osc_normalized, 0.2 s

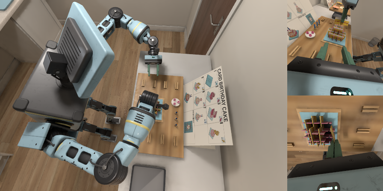R 482 -37 125, 0 0 -100, 24 -97 0, 1. L 485 224 140, 10 -92 -38, -99 -11 -1, 44. Base. Camera 501 -273 898, -7 41 -91, 99 12 -3

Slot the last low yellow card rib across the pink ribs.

[0.039, 0.080, 0.023, 0.004, -0.004, -0.204, 1.00, 0.000, 0.000, 0.000, 0.000, 0.000, 0.000, 0.20, 0.000, 0.000, 0.000]
